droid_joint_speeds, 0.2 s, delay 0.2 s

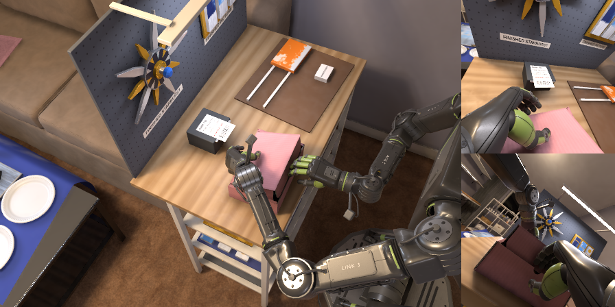R joints 28 14 -83 109 -54 -80 81, 429 58 75, 74 8 -67, 66 8 74, 30, tips 15 24 124, 21 69 125, 4 69 125, -13 70 121, -28 72 109. L joints 56 34 -62 82 70 -43 63, 596 60 100, -9 -76 -64, -97 -8 22, 44, tips 18 -18 124, 21 -78 125, 4 -77 125, -12 -77 121, -27 -80 109. Torso joints 422. Base. Camera 212 681 1222, 32 -44 -84, -86 -51 -6

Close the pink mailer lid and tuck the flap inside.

[0.00, 0.00, 0.00, 0.01, 0.00, 0.00, -0.01, 0.66, 0.000, 0.000, 0.000, 0.000, 0.000, 0.000, 0.000, 0.000, 0.000, 0.000, 0.000, 0.000, 0.000, 0.000, 0.000, 0.00, 0.00, 0.00, 0.00, 0.00, 0.00, 0.00, 0.50, -0.010, 0.004, 0.001, 0.000, 0.000, 0.000, 0.000, 0.000, 0.000, 0.000, 0.000, 0.000, 0.000, 0.000, 0.000, 0.000, 0.000, 0.000, 0.00]
